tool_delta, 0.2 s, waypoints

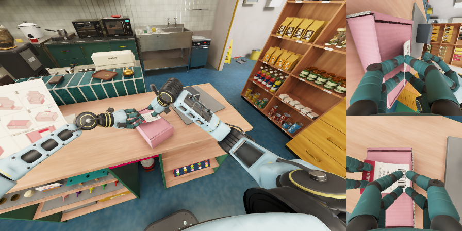R -88 407 442, -37 82 43, 76 0 65, 4, tips 18 -10 132, 19 10 131, -19 10 131, -19 -10 131. L -167 423 400, 68 49 54, 38 -87 31, 0, tips 19 5 131, 19 -6 130, -19 -5 130, -19 6 130. Base. Head -20 45. Camera 1386, 0 71 70, 100 0 0

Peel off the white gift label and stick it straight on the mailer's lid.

R500500500500500500499i500500500m500500500r500499501 L500493504523500500500t500492497i500514493m500514492r500485493 B500500500
